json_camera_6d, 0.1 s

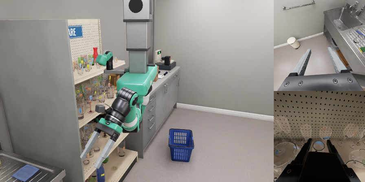R -423 279 1988, -78 26 57, 50 -28 82, 54. L -151 225 709, -47 83 -30, -77 -23 60, 60. Base. Camera 1062, -1 -95 -32
{"right": {"position": [-0.423, 0.279, 1.988], "rotation": [-0.371, -0.924, -0.091, 0.500, -0.281, 0.819], "gripper": 0.054}, "left": {"position": [-0.151, 0.225, 0.709], "rotation": [-0.426, -0.510, -0.747, -0.770, -0.228, 0.595], "gripper": 0.060}, "base": [0.000, 0.000, 0.000]}

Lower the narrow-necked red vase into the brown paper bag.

{"right": {"position": [-0.424, 0.282, 1.990], "rotation": [-0.376, -0.923, -0.085, 0.500, -0.279, 0.820], "gripper": 0.054}, "left": {"position": [-0.151, 0.225, 0.709], "rotation": [-0.426, -0.510, -0.747, -0.770, -0.228, 0.596], "gripper": 0.060}, "base": [0.000, 0.000, 0.000]}
